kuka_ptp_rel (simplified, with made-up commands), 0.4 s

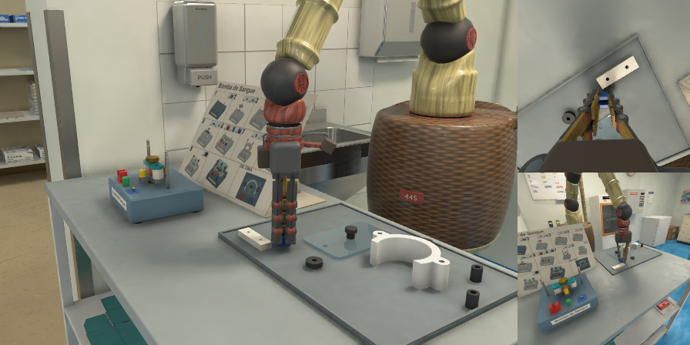R joints 8 31 33 81 0 35 42, 637 -87 41, 0 0 -100, -76 -65 0, 17. Torso joints 313. Camera 1337 393 401, -76 -58 -28, -61 79 0

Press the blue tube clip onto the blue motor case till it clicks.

PTP_REL {A1 3.14, A2 -1.42, A3 -1.76, A4 -0.49, A5 -0.06, A6 3.57, A7 -13.86}
GRIP(7.8)
